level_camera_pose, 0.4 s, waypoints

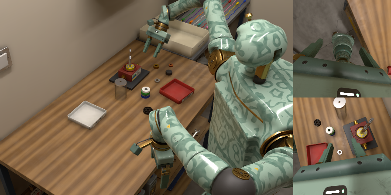R 61 947 1467, -37 81 -46, -78 0 63, 54. L 78 882 695, 0 100 0, -22 0 98, 110. Base. Camera 1118, 3 64 76, 100 -4 0
R515737617463581454422500563054 L520720424500600500478500598110 B500500500

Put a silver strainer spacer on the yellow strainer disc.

R526767614470581450415500552054
